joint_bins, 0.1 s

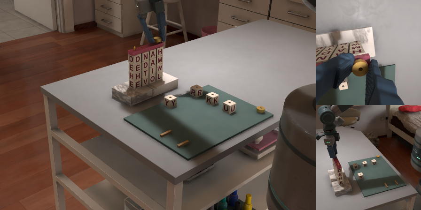R joints -3 62 57 -12 66 -155, 733 -23 184, -5 -18 -98, -29 -94 19, 25. Torso joints 220. Base. Camera -387 827 679, 70 -53 -47, -59 -81 2

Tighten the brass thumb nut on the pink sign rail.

128 128 128 128 128 128 40 128 128 128 128
